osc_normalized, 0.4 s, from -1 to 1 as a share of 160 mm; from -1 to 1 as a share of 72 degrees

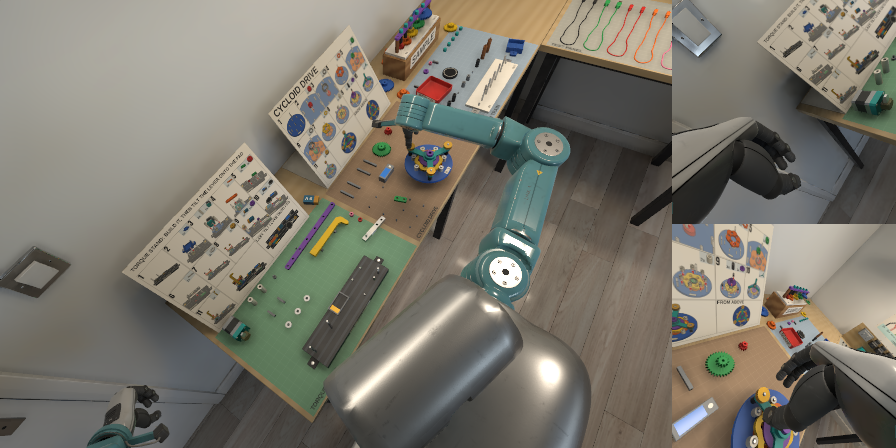R 437 -593 144, 0 0 -100, 25 -97 0, 40, tips 15 19 125, 24 75 126, 7 74 126. L 571 318 143, -1 0 -100, -95 30 1, 16, tips 15 -31 125, 24 -63 126, 7 -63 126. Base. Camera 156 47 916, 36 -33 -87, -83 -55 -13

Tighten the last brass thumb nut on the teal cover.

[-0.026, 0.059, 0.084, 0.004, -0.003, 0.376, 0.17, 0.000, 0.000, 0.000, 0.000, 0.000, 0.000, 0.000, 0.000, 0.000, 0.000, 0.000, 0.000, 0.000, 0.000, 0.000, 0.66, 0.000, 0.000, 0.000, 0.000, 0.000, 0.000, 0.000, 0.000, 0.000, 0.000, 0.000, 0.000]
